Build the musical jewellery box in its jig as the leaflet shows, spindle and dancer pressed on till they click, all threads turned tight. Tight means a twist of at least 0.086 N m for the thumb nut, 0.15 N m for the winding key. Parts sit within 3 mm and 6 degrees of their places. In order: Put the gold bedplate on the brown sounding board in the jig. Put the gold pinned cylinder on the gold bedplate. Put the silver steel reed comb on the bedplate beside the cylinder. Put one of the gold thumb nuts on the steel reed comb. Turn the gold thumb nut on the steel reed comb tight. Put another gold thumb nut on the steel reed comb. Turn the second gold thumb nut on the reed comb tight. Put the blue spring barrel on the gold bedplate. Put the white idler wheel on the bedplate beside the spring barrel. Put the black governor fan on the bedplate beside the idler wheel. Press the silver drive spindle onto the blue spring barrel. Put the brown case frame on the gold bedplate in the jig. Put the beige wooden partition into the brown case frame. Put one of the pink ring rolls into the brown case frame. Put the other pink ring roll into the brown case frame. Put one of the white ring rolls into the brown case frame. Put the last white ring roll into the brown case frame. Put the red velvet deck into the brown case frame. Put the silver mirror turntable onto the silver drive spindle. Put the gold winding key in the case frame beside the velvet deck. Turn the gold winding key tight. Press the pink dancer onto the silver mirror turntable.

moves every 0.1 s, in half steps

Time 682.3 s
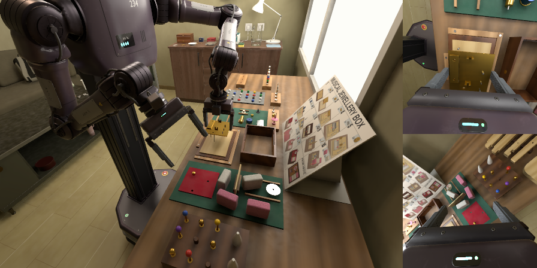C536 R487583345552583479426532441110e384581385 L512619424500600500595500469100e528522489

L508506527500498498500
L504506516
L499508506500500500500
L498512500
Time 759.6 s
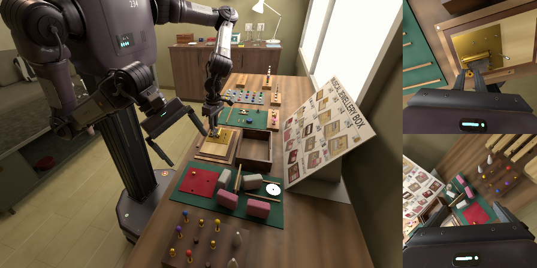C536 R487583346552583479426532441110e384581385 L507628438500600500446500416020e525524500

L498498498500392498500
L498498500500392500500
L498500500500392500500e495514505
L498500500500392500500
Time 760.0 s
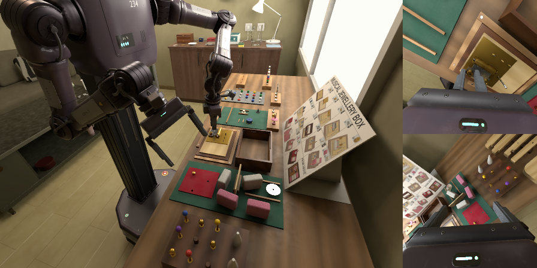C536 R487582346552582478426532441110e384581385 L507628437500600500526500403020e524527502

L498498500500394500500
L498498500500394500500e495512505
L498500500500392500500
L498500500500392498500
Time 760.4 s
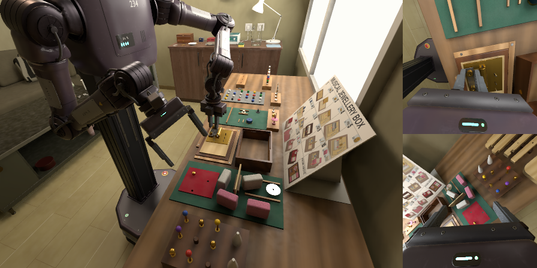C536 R487582346552582478426532441110e384581385 L507628438500600500588500453020e522530504

L498500500500392500500
L498498500500394500500e496508502
L498498500500394500500
L498498498500392500500
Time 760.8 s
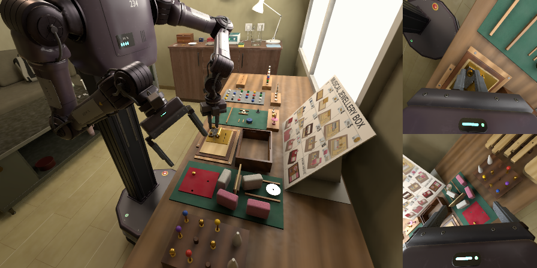C536 R487582346552582478426532441110e384581385 L507628437500600500597500523020e521533505

L498500500500392500500
L498500500500392498500
L500498500500400498492e496508502
L500498500500440500500
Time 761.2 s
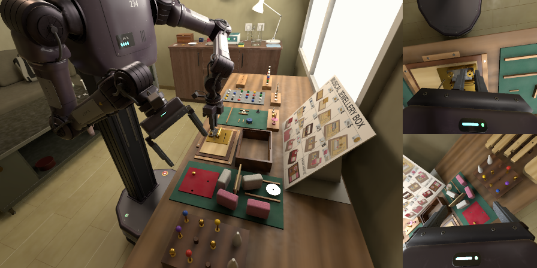C536 R487582346552583478426532441110e384581385 L507628437501600500551500586020e519536506

L498498500500480500500
L496500501500496500493
L498500500500500500494
hold
